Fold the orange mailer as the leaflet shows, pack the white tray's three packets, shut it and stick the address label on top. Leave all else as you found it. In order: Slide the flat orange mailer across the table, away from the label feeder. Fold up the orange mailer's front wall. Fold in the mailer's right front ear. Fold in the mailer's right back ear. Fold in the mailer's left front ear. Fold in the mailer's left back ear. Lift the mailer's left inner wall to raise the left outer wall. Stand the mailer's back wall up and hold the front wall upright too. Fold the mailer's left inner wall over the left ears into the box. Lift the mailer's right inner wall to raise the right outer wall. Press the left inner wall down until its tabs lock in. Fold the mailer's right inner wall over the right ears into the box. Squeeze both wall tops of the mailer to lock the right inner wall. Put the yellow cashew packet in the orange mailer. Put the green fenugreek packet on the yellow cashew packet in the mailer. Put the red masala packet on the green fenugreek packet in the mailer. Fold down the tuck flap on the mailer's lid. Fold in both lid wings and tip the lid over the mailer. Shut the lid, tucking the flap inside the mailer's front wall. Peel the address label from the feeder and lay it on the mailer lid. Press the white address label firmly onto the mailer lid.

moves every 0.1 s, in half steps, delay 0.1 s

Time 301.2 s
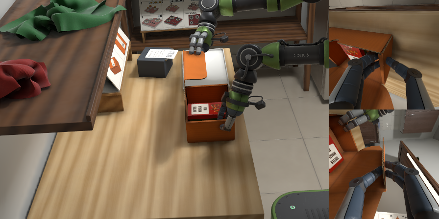C532 R511677616473501404494400501000t500492645i512508647m488507646e608643657 L528715568469588535486532406004t500511644i512490647m488490647e629643542

R499486502496490467500t500498500i500503500m500502500
R500488500496490472500t500500499i500501500m500501500
R500488500498490473500t500499500i500502500m500501500
R500488500497490477500t500491500i500509500m500509500
R500492500499494486500t500486500i500512500m500513500
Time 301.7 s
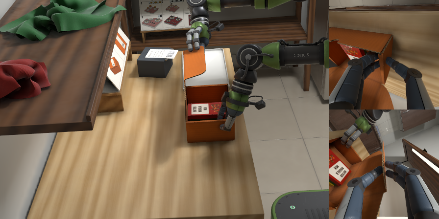C532 R511675616482504402469405502003t500490645i512510647m488510646e599641658 L528715568469588535486532406004t500511644i512490647m488490647e629643542

Rt500488500m500511500
R503498499m500506501 Lt500478489i500521489m500521489
hold
hold
R507498535500500500500t500495500i500505500m500505500 Lt500487494i500513494m500513494
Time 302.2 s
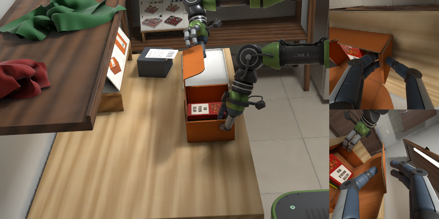C532 R511674616484505401464407501028t500477645i512522647m488522647e598641659 L528715568469588535486532406004t500511644i512490646m488490646e629643542

R508498568501500498500t500496500 Lt500498499i500502499m500502499
R510496585502496504500t500495500i500505500m500506500 Lt500501500i500499500m500499500
R508496580509490512500i500503500
R508494561516482528500i500502500 Lt500501500i500499500m500499500
R506494541522476541500 L503494499t500500499
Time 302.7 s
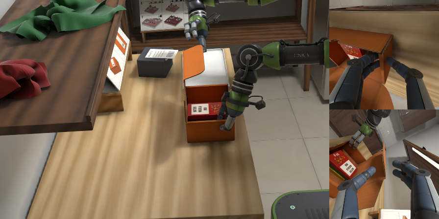C532 R512674630487507401468405497039t500471645i512527647m488527647e596640662 L528715568469588535486532406009t500513645i512488647m488488647e629643542

R505494526527470553500 L507478497t500508500i500491500m500491500
R504494521529468557500 L510456494t500516500i500486499m500486499
R505492519530466560500 L515442495t500514501
R506492517531466561500 L514438488501504498500t500503501i500497500m500497500
R506492517531468561500 L507436460508520495500t500503500i500495500m500495500
